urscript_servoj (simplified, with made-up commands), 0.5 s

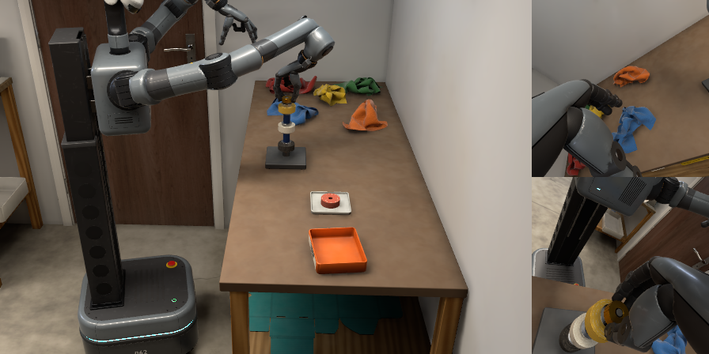R joints 98 51 -76 62 140 -109 -99, 583 -166 237, 0 1 -100, -77 64 0, 27, tips 17 25 124, 26 69 125, 6 68 125, -14 43 56. L joints 92 78 -45 112 -92 97 -125, 461 130 351, 0 0 -100, -100 0 0, 96, tips 17 13 122, 29 -106 123, 6 -107 125, -13 -40 67. Torso joints 610. Camera 188 -1934 934, 16 86 -48, 98 -18 0
right: servoj([1.7139, 0.8945, -1.3298, 1.0739, 2.4489, -1.9053, -1.7203])
right: rq_move(183)
right: set_thumb([0.017, 0.025, 0.124])
right: set_index([0.026, 0.069, 0.125])
right: set_middle([0.006, 0.068, 0.125])
right: set_ring([-0.014, 0.043, 0.056])
left: servoj([1.5975, 1.3693, -0.7863, 1.9519, -1.5973, 1.6993, -2.1856])
left: rq_move(0)
left: set_thumb([0.017, 0.013, 0.122])
left: set_index([0.029, -0.106, 0.123])
left: set_middle([0.006, -0.107, 0.125])
left: set_ring([-0.013, -0.040, 0.067])
set_torso([0.610])

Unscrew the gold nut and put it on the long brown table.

right: servoj([1.7804, 1.2559, -1.4803, 1.5435, 2.4573, -1.2672, -0.9858])
right: rq_move(141)
right: set_thumb([0.017, 0.017, 0.124])
right: set_index([0.027, 0.077, 0.125])
right: set_middle([0.006, 0.075, 0.125])
right: set_ring([-0.014, 0.042, 0.061])
left: servoj([1.5937, 1.3740, -0.7852, 1.9541, -1.5963, 1.6960, -2.1874])
